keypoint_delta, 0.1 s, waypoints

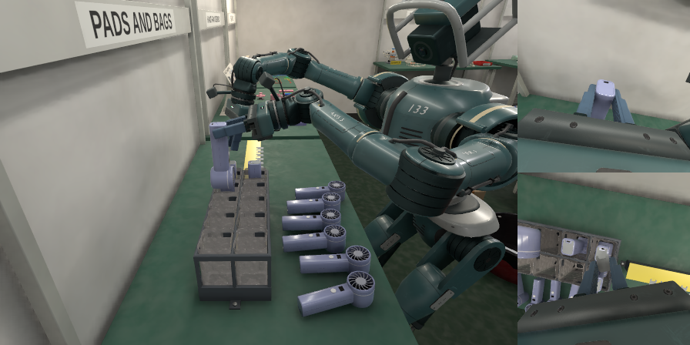R -81 326 830, -24 96 -10, -39 0 92, 22. L -93 228 669, -97 25 1, 1 0 100, 29. Base. Camera 1351, -1 45 89, 100 2 0

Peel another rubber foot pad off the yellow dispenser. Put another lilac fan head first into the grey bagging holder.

R500500500498500506503500495 L500518501500499492500499510 B500500500
